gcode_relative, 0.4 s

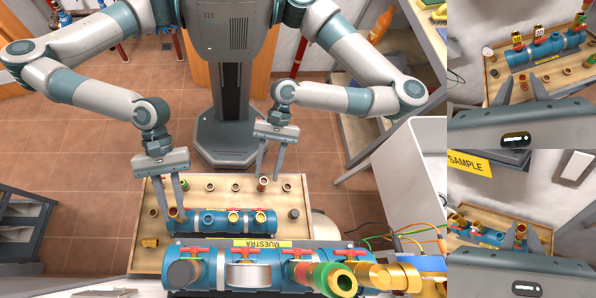R 747 -107 213, 74 16 -65, 21 -98 0, 27. L 599 142 116, 73 -13 -66, -18 -98 0, 46. Base. Camera 835 49 796, -43 -6 -90, -5 100 -4

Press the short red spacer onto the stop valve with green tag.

T1 G91 G1 X0.1 Y-0.6 Z-1.3 A0.0 B0.0 C0.0 S16.8
T2 G91 G1 X0.0 Y-0.7 Z0.0
